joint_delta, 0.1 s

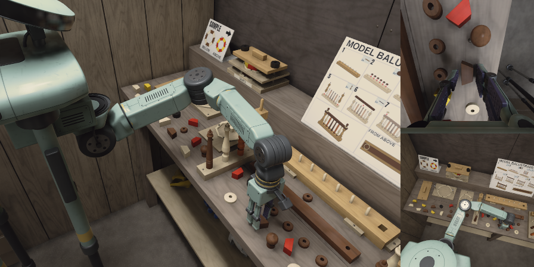R joints 5 106 90 94 74 89 -10, 548 -426 31, 0 0 -100, -100 -2 0, 38. Torso joints 618. Base. Camera 113 -821 763, 41 68 -61, 86 -51 0

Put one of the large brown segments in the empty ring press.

R500498502501502497499462 B500500500
